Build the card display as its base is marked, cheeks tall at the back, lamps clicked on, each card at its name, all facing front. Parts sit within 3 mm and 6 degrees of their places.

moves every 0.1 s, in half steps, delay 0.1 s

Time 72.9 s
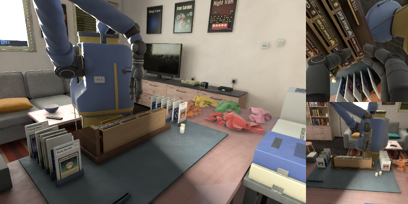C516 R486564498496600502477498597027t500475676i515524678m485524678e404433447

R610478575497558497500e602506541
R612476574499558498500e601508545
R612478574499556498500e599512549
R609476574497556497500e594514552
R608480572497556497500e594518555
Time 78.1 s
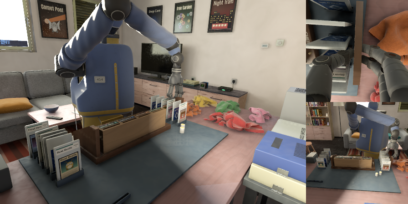C516 R538575533501600500566500575009t500485675i515516677m485516677e458454464

R496372498e453428525
R492374493e448428524
R479396471e429422517
R463426442e415436494
R448470416502500499500e415472453
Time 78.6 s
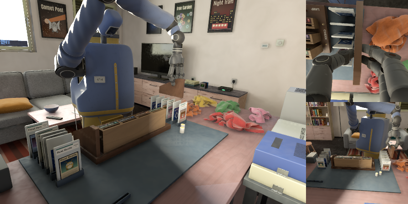C516 R536546529501600500566500575009t500485675i515516677m485516677e441435468

R438508401e421504422
R434532396503500500500e424520412
R438544401502502499500e428528417
R445564416e444538424
R455580431500500500500e464546434
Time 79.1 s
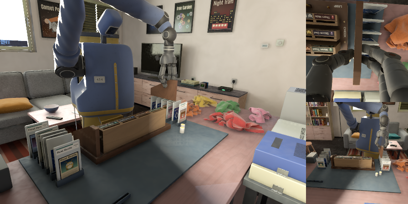C516 R520551503503600502567497575009t500485675i515516677m485516677e422440448

R472590456e490550449
R487586477e508548462
R496566495e517538476
R498540501e514526486
R500518503e507514492
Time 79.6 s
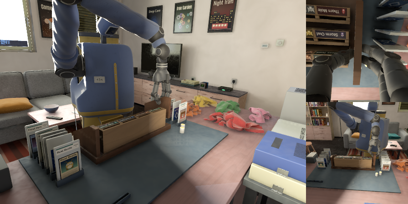C516 R515571495503600502566497575009t500485675i515516677m485516677e423451439

Re502506496
hold
hold
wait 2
R503498503
R504498505
